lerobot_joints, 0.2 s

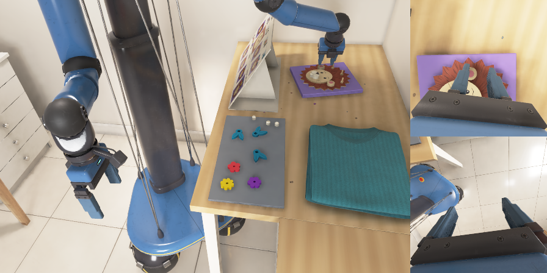R joints 16 -1 110 4 -104 115, 430 -300 203, 9 4 -100, 76 -64 5, 94. L joints 76 25 45 -25 -62 -105, 119 730 57, -32 25 -91, 63 78 -1, 38. Torso joints 816. Base. Camera 977 -296 794, -67 33 -67, 50 86 -8
{"right_j1.pos": 15.9, "right_j2.pos": -1.1, "right_j3.pos": 110.1, "right_j4.pos": 3.6, "right_j5.pos": -104.5, "right_j6.pos": 115.0, "right_grip.pos": 100, "left_j1.pos": 76.3, "left_j2.pos": 24.9, "left_j3.pos": 44.9, "left_j4.pos": -25.0, "left_j5.pos": -61.9, "left_j6.pos": -105.0, "left_grip.pos": 41, "t1.pos": 815.8, "forward.pos": 0.0, "left.pos": 0.0, "turn_left.pos": 0.0}

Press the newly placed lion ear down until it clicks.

{"right_j1.pos": 16.4, "right_j2.pos": -1.0, "right_j3.pos": 109.9, "right_j4.pos": 3.8, "right_j5.pos": -104.3, "right_j6.pos": 114.6, "right_grip.pos": 100, "left_j1.pos": 74.6, "left_j2.pos": 20.2, "left_j3.pos": 59.4, "left_j4.pos": -22.3, "left_j5.pos": -73.9, "left_j6.pos": -110.0, "left_grip.pos": 78, "t1.pos": 816.4, "forward.pos": 0.2, "left.pos": 0.5, "turn_left.pos": 0.0}
